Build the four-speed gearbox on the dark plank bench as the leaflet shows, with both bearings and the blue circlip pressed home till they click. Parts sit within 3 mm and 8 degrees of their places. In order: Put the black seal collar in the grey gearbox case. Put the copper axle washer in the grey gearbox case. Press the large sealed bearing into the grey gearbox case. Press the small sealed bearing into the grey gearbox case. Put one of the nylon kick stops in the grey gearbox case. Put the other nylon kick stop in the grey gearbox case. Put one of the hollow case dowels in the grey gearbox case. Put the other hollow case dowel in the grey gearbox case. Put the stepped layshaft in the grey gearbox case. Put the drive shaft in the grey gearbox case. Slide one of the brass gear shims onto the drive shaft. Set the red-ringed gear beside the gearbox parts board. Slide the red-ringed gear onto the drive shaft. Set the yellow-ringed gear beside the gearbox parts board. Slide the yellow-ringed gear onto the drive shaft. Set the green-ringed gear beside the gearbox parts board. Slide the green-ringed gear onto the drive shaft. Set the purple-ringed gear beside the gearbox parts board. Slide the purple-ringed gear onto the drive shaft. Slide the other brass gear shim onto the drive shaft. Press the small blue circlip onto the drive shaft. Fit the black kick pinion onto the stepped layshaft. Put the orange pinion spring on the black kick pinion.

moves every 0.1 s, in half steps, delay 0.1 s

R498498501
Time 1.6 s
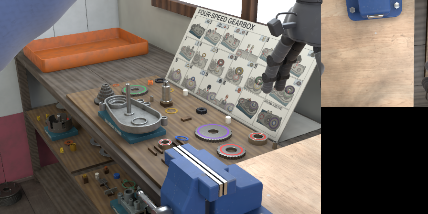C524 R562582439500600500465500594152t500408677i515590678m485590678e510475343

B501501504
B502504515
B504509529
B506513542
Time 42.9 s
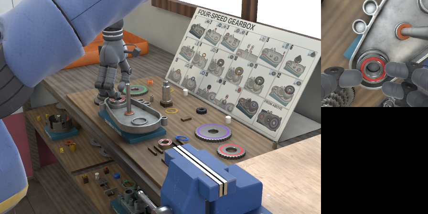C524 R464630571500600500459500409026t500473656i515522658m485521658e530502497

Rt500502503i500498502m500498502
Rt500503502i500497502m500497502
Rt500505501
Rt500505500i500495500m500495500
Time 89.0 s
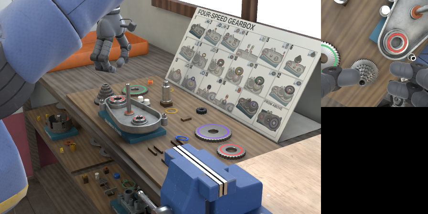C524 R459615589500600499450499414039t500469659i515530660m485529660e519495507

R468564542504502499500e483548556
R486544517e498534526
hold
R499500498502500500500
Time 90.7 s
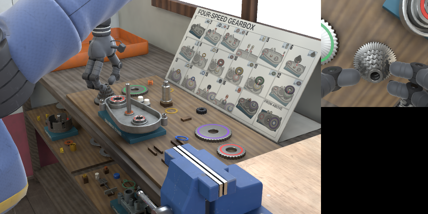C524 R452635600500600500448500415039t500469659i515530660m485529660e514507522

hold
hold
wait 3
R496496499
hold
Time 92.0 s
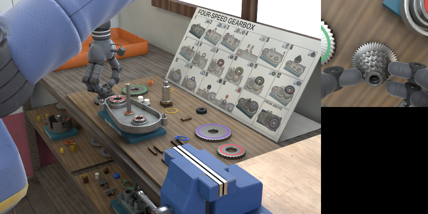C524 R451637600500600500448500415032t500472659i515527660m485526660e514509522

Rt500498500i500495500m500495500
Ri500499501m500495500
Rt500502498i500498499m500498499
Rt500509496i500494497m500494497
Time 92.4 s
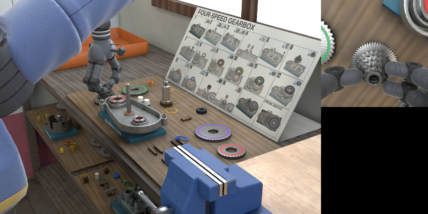C524 R451637600500600500448500415029t500471659i515524660m485522661e514509522

Rt500514494i500490495m500490495
Rt500512495i500491496m500491495
R498498500m500490495
R498496500t500513494i500490495
R498492500
R498490500i500489494m500489494
R499474498t500515493i500488494m500488494
R499448498t500515492e495470486
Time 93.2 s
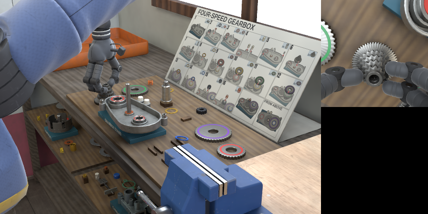C524 R451636600500600500448500415028t500473659i515524660m485522661e514509522

R503420486t500517491i500485493m500485493e499452469
R512392466e511440445
R526386440e526438422
R537398418e538444406
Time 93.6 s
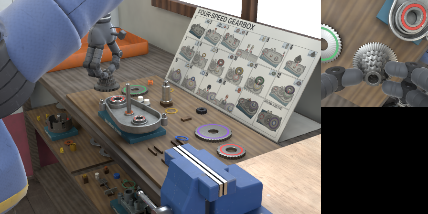C524 R454619595500600501448501415028t500472660i515523660m485522661e515499515

R547418402e547456396
R550430392e549464386
R551438389e548472382
R551444387e545478379
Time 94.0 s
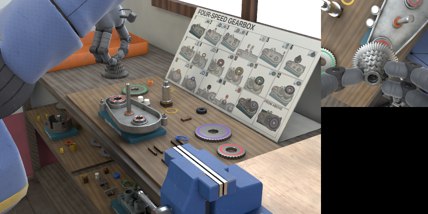C524 R464603574500600501448501415028t500472660i515523660m485521661e525489492

R545464402e531478392
R534496424e512474421
R519512455t500518489i500487494m500487493e502484457
R506506481e502496484
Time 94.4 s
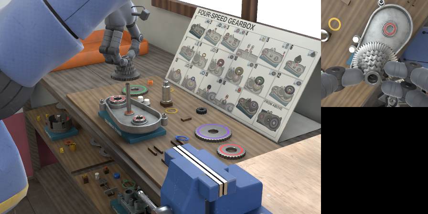C524 R473600555500600501448501415028t500472660i515523660m485521661e532484470

Re503504495
R498494500
hold
hold
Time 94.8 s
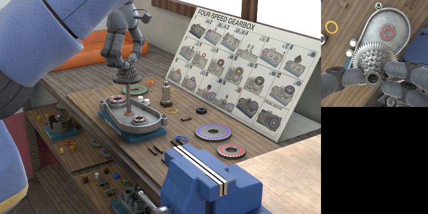C524 R474601554500600500448500415028t500472660i515523661m485522661e532483468

R496498501
R496506501
R496510501e503508507
R496512499e505510505
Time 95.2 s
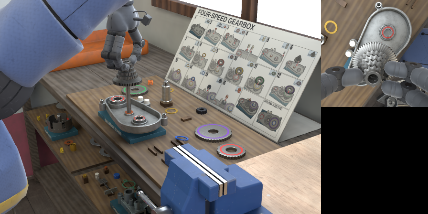C524 R473603554500600500448500415028t500472660i515523661m485522661e532484469

R496524499e508518510
R499538498e511526515
R499548498e512530519
R498548500e514532520
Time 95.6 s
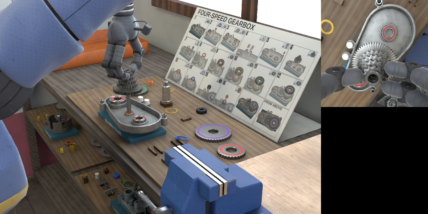C524 R473610554500600500448500415028t500472660i515523661m485522661e533487471

R496550499e513534522
R498550500500500500500e514534520
R498544500e512532517
R498534500e509526512
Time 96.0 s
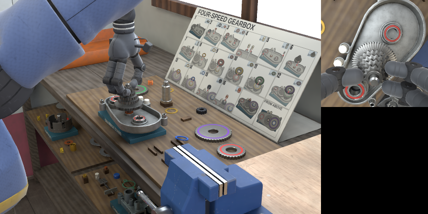C524 R473622554500600500448500415028t500473660i515524661m485522661e536493476

R498516500e507516504
R498500500e502506499
Re502504499
hold
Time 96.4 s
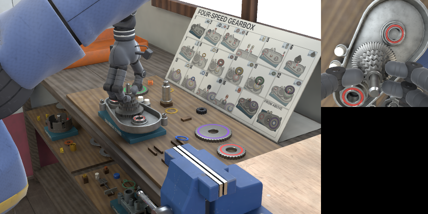C524 R473626554500600500448500415028t500473660i515524661m485522661e537496478

R498502500t500514492i500489495m500490496
Rt500505498i500496499m500496499
Rt500499500i500501500m500501500
Rt500498500i500502500m500502500
Rt500496500i500504500m500504500
R496498499t500494500i500506500m500507500
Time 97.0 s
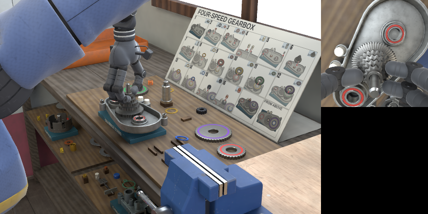C524 R473626554500600500448500415029t500472660i515525661m485523661e537497479

Rt500497499i500504499
Rt500500499i500502499m500503499
Ri500500499
hold
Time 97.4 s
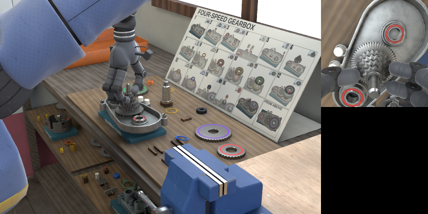C524 R473626554500600500448500415038t500469659i515529660m485528660e537497479

R498494500t500501500
R498470500
R498442501e491470475
R506416510e485456468
R517406524e483456469
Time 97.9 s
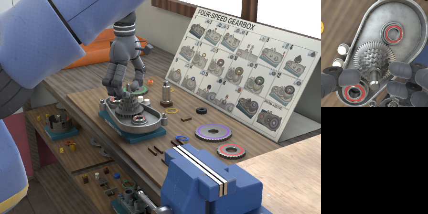C524 R474621554500600500448500415037t500470659i515529660m485528660e536493476

R541428553e486474491
R562464578e490496518
R573502591e494514542
R573526591e496526551
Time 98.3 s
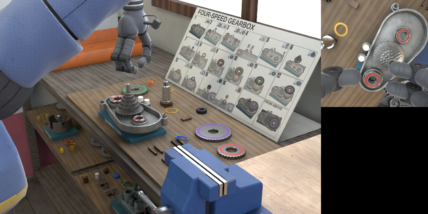C524 R482606564500600500448500415037t500470659i515529660m485528660e532487474

R572540587e497534555
R567544581e499540557
R551552563e503540550
R532556540e505540538
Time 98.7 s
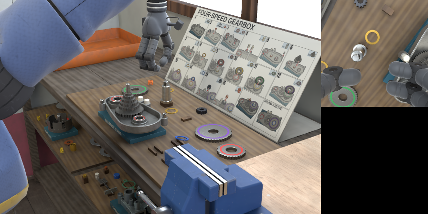C524 R497614583499600499448498415037t500470659i515529660m485528660e531493486

R514540518
hold
hold
R496496499
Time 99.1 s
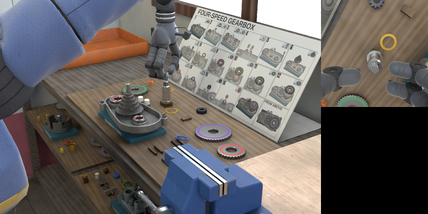C524 R502622588499600499448499415037t500470659i515529660m485528660e532498491

R498502501t500503500i500497500m500497500
R498518501t500503499i500497499m500497499
R496534501t500503500i500497500m500497500
R496540499t500503499i500497499m500497499
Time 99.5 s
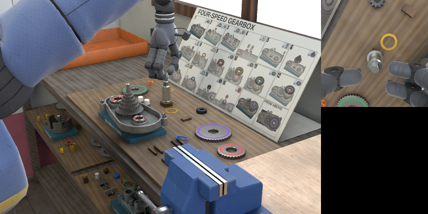C524 R502623588500600500448500415033t500472658i515527660m485527660e532499491

R496536499t500501500i500499500m500500501
R496520499t500502499i500497499m500497499
Rt500499501i500500501m500501501
hold
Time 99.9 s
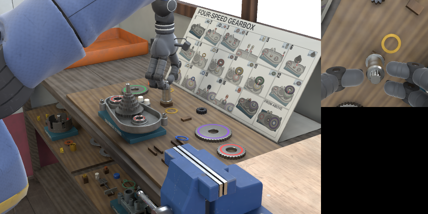C524 R502631588500600500448500415029t500474658i515525660m485525660e533503493

Ri500501501
Rt500504500i500496500m500496500
Rt500505500i500495500m500495500
R498498500t500505500i500495500m500495500
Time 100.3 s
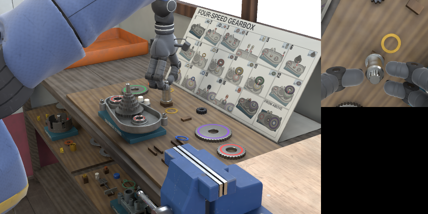C524 R502631588500600500448500415026t500475659i515524660m485524660e534503493

Rt500504500i500495500m500495500
Ri500495500m500495500
Rt500498500i500495500m500495500
Ri500499500m500495500
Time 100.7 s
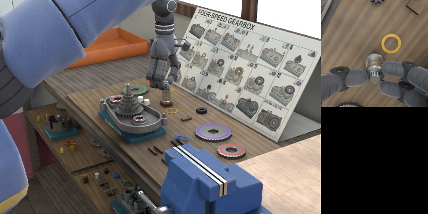C524 R502631588500600500448500415017t500479659i515519661m485518660e534503493

Ri500500499m500495500
Rt500504498i500497498m500498498
Rt500507497i500495497m500497497
R498494500t500505498i500496498m500498498
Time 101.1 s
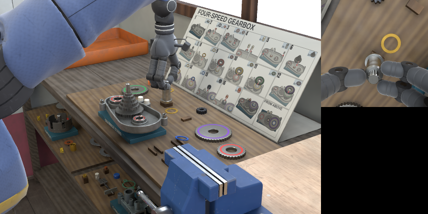C524 R502631588500600500448500415017t500477658i515518660m485515660e534503493

R498472500t500506498i500495498m500497498
R495446495t500506497i500494497m500496498e491470486
R486422474t500507497i500493498m500495498e492454465
R475416449t500506498i500495498m500495498
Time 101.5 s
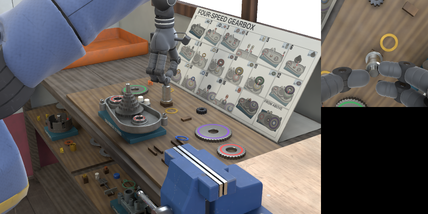C524 R501624587500600500448500415008t500483656i515513658m485513658e533500491

R464434418t500500503i500500502m500499502
R457462395t500501503i500498502m500498502e520478423
R453484384t500502502m500498502e524488422
R465494420t500504501i500496501m500496501e518496451
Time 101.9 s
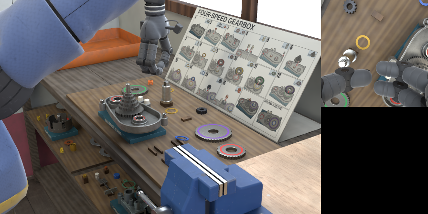C524 R494612569501600501448501415003t500485658i515511660m485510660e535492477

Rt500505500i500496500
R494500499t500504500i500497500
Rt500502499i500498499m500497499
Rt500505497i500495498m500495497
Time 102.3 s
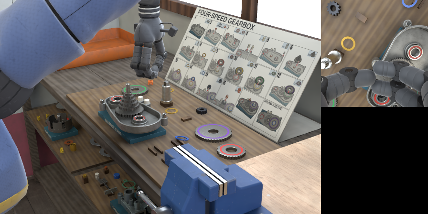C524 R491612563500600500448500415000t500490658i515507660m485506660e536491471

Rt500508495i500493496m500493496
R505496515t500504496i500497497m500497497
R515496541t500494500i500508500m500508500
R528506572t500483504i500518502m500515501
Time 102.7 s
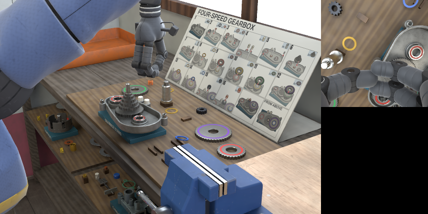C524 R492612564500600500448500415000t500493656i515505658m485504658e536491471

R539522597t500481503i500519502m500515501e484520570
R540538600i500515501m500516501
R532544583m500510501
R519536550
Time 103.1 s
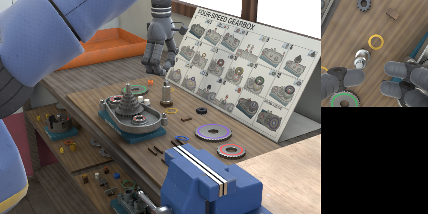C524 R500618584499600499448499415026t500474659i515524660m485521659e533494485

R508516520
hold
hold
hold
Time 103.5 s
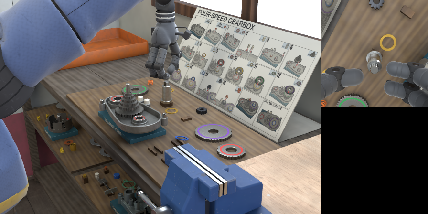C524 R502622588500600500448499415030t500473659i515526660m485525660e532498490

hold
hold
hold
hold
R496518501
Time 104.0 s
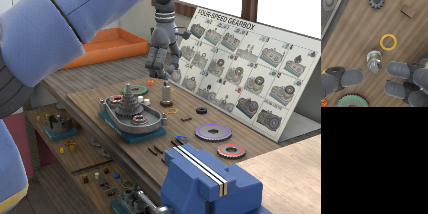C524 R502622588500600500448500415030t500473659i515526660m485525660e532498490

R496538501
R496544501
R498534500e506520510
R498518500
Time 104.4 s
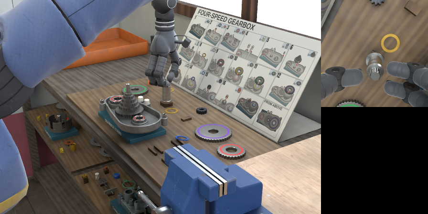C524 R502629589500600500448500415030t500473659i515526660m485525660e533502492

hold
hold
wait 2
Rt500507500i500496501m500496500
Rt500508500m500495500
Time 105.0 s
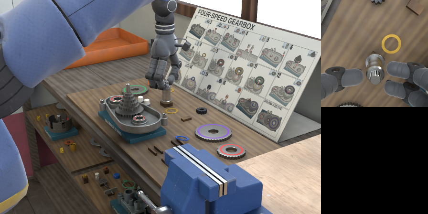C524 R502631588500600500448500415030t500473659i515526660m485525660e533503493

Ri500495501m500495500
Ri500495500m500495500
Rt500497500i500494500m500495500
Rt500497499i500494499m500495500
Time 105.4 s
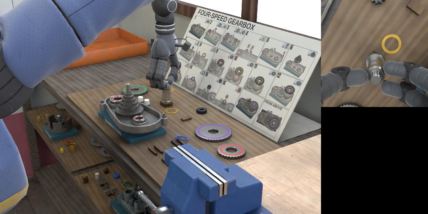C524 R502631589500600500448500415019t500480659i515521661m485520660e533503493

Ri500499499m500495500
Rt500504498i500497498m500498499
Rt500509496i500494497m500495497
Rt500510496i500493497m500495496
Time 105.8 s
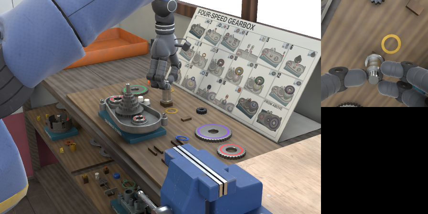C524 R502631588500600500448500415017t500477658i515518660m485516660e533503493

Rt500508496
Rt500509496i500491496m500493496
R496496499
R496494499
R498492500
R498486500t500510495
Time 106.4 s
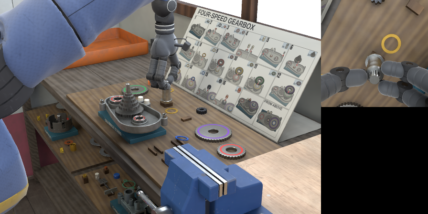C524 R502631588500600500448500415017t500478659i515518661m485516660e533503493

R498484500t500511494i500490495m500492496
R496486499t500512493i500489494m500491495
Rt500513493
R498492500
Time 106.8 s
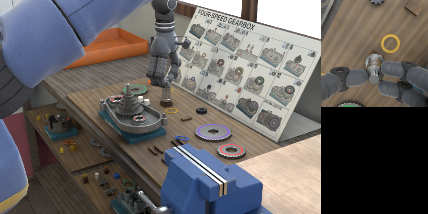C524 R502629588500600500448500415016t500479659i515518661m485516660e533502492

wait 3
R496494499
hold
R496494499
hold
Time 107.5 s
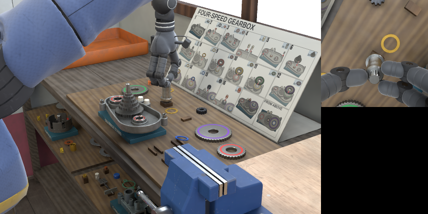C524 R502629588500600500448500415016t500479659i515518661m485516660e533502492

hold
R497472497
R492448490
R482430463
R470430434e506460440
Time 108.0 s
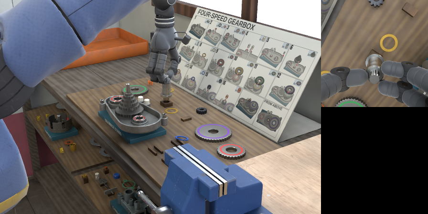C524 R502624587500600500448500415016t500479659i515518661m485516660e533499490

R462444407e513464425
R453464393e518476422
R451478386e522488423
R451482386e522492423
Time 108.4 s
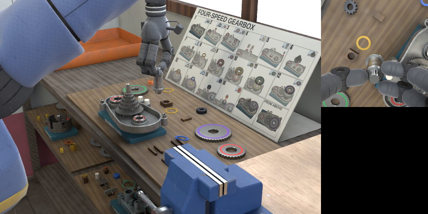C524 R494613570500600501448501415016t500479659i515518661m485516660e535491475

R451488386e520496424
R453498393e517502434
R464518418e518514459
R475534449e518522484
